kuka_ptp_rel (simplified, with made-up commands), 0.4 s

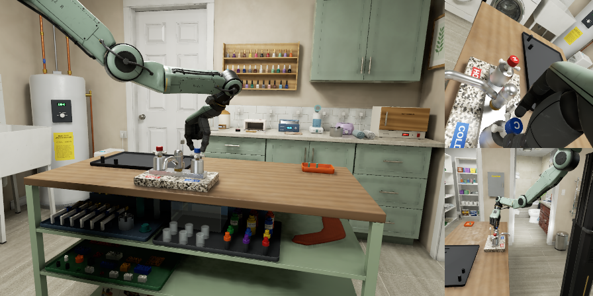R joints 45 42 48 33 -107 -115, 548 -327 967, 0 0 -100, 26 97 0, 16, tips 20 32 149, 20 82 150, 8 52 89, -13 48 79. Torso joints 796. Base. Camera -402 -769 1143, 93 34 -17, 34 -94 2

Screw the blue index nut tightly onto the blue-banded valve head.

PTP_REL {A1 -0.01, A2 -0.04, A3 0.09, A4 0.01, A5 -0.03, A6 0.03}
GRIP(7.0)
SET_thumb({thumb_x 0.1, thumb_y 3.7, thumb_z 0.0})
SET_index({index_x 1.1, index_y -3.5, index_z 0.1})
